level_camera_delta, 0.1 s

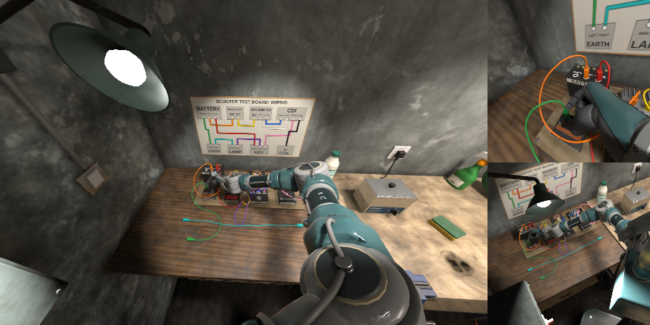R -192 656 549, -69 72 -8, -13 -2 99, 7, tips 15 31 124, 16 63 125, 6 44 74, -10 40 66, -22 39 60. Base. Camera 718, 0 66 75, 100 0 0

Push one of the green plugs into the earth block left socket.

R500500500500500500498t500502500i500497500m500500500r500500500l500500500 B500500500
